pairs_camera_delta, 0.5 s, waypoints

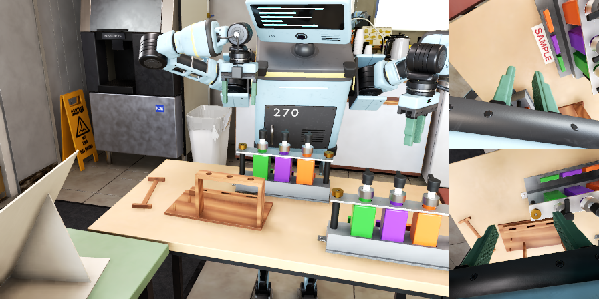R 48 -161 1285, 1 94 34, 97 8 -24, 82. L 488 -26 1025, 0 94 34, -80 21 -57, 27. Base. Camera 576, 0 -94 -34

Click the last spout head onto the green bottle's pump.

done
